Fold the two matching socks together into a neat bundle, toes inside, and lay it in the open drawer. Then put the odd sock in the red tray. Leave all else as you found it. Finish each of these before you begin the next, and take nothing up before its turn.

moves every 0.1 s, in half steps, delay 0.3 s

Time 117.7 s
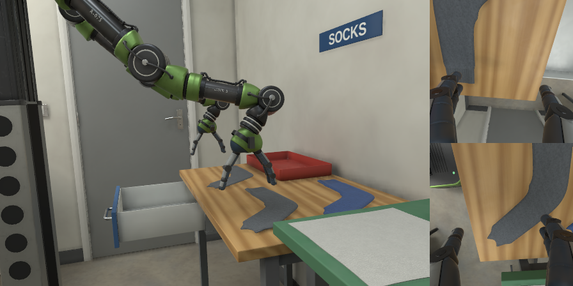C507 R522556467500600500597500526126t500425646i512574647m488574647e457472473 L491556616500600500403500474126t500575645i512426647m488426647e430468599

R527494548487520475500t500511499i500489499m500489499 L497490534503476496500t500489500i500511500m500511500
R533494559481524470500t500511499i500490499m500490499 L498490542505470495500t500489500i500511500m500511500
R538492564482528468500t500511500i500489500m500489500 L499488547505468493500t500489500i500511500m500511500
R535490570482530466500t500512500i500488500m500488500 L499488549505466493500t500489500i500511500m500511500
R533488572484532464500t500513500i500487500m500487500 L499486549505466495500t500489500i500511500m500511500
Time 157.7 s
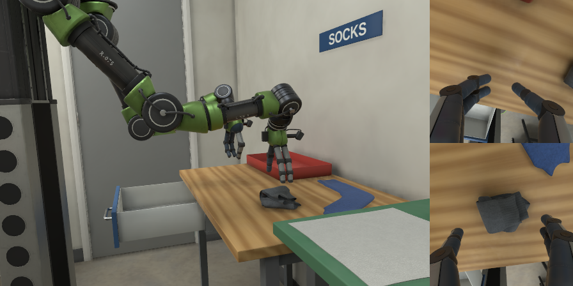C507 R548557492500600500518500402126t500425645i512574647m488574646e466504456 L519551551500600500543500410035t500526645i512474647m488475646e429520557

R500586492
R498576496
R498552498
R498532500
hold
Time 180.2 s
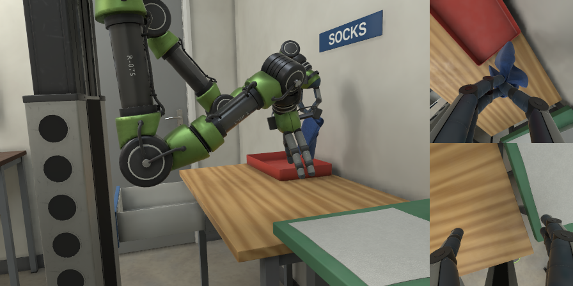C507 R551541444521598500500500400126t500425645i512574646m488574647e465526408 L589512554500600499588500453000t500505644i512496647m488497646e507506537

L464546595506500498500
L466564587508500496500
L470578581510500496500
L474584580510500494500
L476590580510500496500
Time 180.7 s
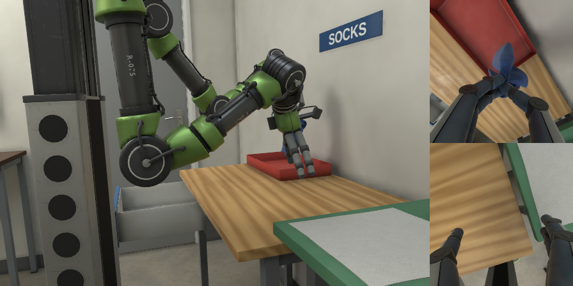C507 R551540444521598500500500400126t500425645i512574646m488574647e465526408 L580518578501600501588500453000t500505644i512496647m488497646e501506547

L478590582510500494500
L478592582510500496500
L480592582510500494500
L480590582510500494500
L480590582510500494500
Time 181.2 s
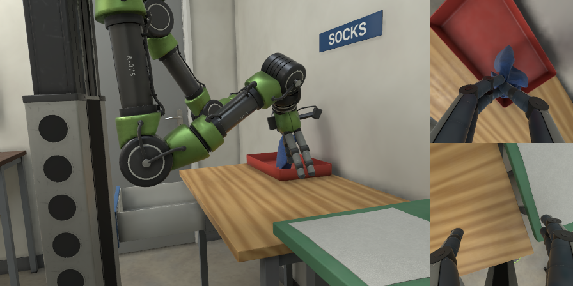C507 R551540444521598500500500400126t500425645i512574646m488574647e465526408 L575536596504600508588500453000t500505644i512496647m488497646e494510550

L480590582508500494500
L482590580508500494500
L482584578508498496500
L483578570508500496500
L485562558
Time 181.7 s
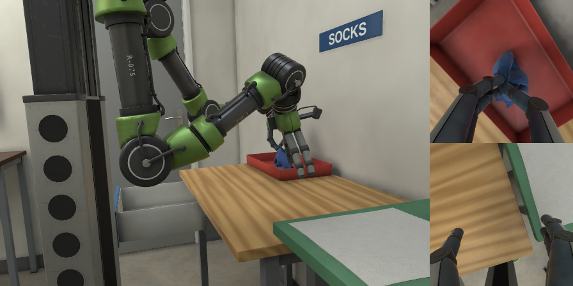C507 R551540444521598500500500400126t500425645i512574646m488574647e465526408 L572556614507599514588500452000t500505644i512496647m488497646e490510554

L487548546504500498500
L491530532
L494520520
L496508510502500498500
L498502502
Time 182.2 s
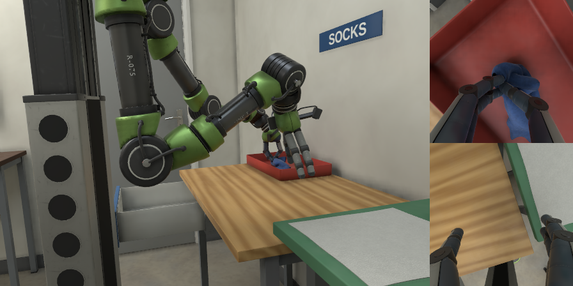C507 R551540444521598500500500400126t500425645i512574646m488574647e465526408 L569572628509598518588500453000t500505644i512496647m488497646e491504563

hold
hold
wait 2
L498496496
hold
hold
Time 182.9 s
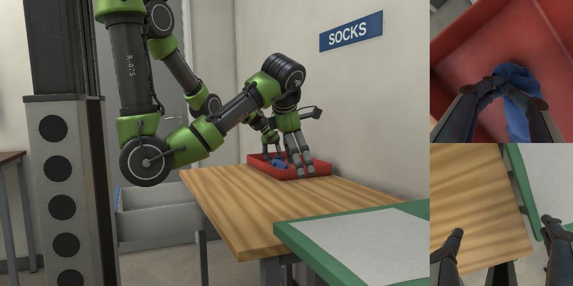C507 R551541444521598500500500400126t500425645i512574646m488574647e465526408 L568574630510598518588500453000t500505644i512496647m488497646e491504563

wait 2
L498496498t500476485i500522488m500520489
L498494498t500489493i500509494m500507495
L498492498t500514500i500486499m500486500
L498488498t500529502i500471500m500470501
L498480498t500531503i500471501m500470501
L498468498t500524501i500476500m500475500
L498444498t500511500m500487500
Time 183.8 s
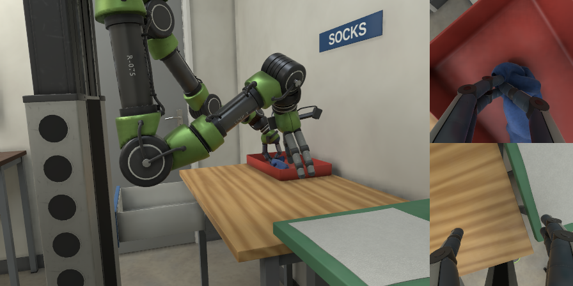C507 R551541444521598500500500400126t500425645i512574646m488574647e465526408 L568573629510598518588500453000t500506643i512494646m488495645e491504563

L498420498i500494500m500494500
L488402496
L476394496
L456392493
L444394493
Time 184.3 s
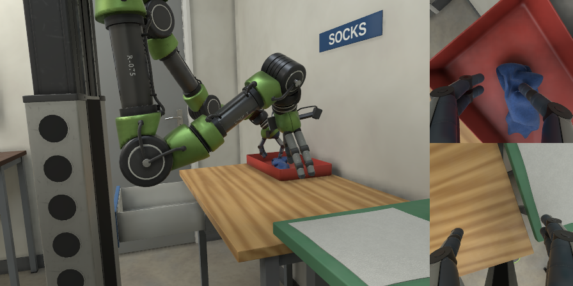C507 R551541444521598500500500400126t500425645i512574646m488574647e465526408 L568563629510598518588500453060t500539646i512462647m488462647e490505562

L446410495
L456432495
L474462495
L486482498
hold
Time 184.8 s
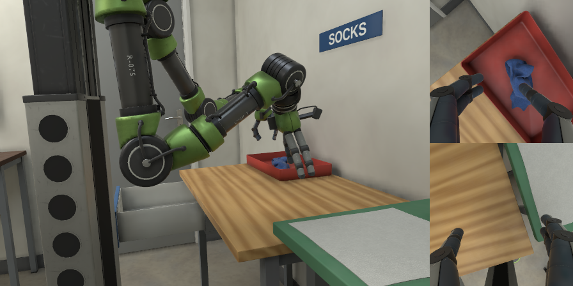C507 R551540444521598500500500400126t500425645i512574646m488574647e465526408 L560543628510598519588500453060t500539646i512462647m488462647e486508561

L498496498
hold
hold
hold
hold
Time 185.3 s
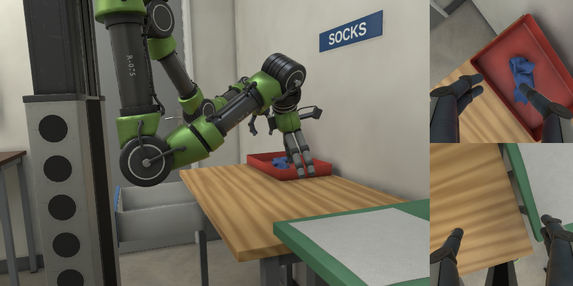C507 R551541444521598500500500400126t500425645i512574646m488574647e465526408 L557538628510598518588500453060t500539646i512462647m488462647e485508561

hold
hold
hold
hold
hold
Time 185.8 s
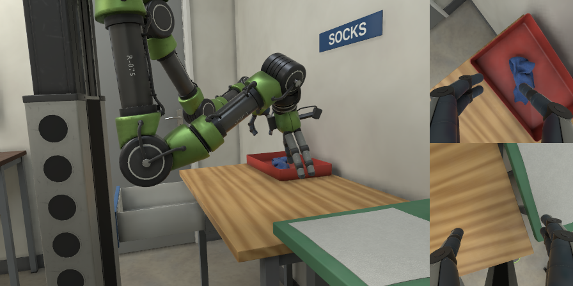C507 R551540444521598500500500400126t500425645i512574646m488574647e465526408 L557538628510598518588500453060t500539646i512462647m488462647e485508561

hold
hold
hold
hold
hold
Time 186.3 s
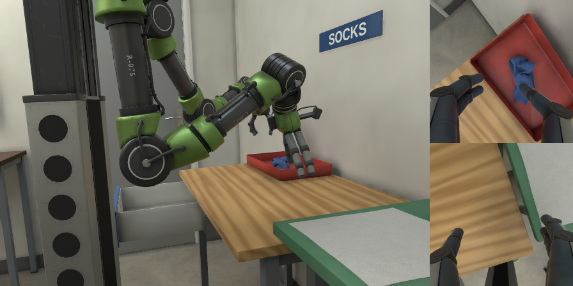C507 R551541444521598500500500400126t500425645i512574646m488574647e465526408 L557538628510598518588500453060t500539646i512462647m488462647e485508561

done
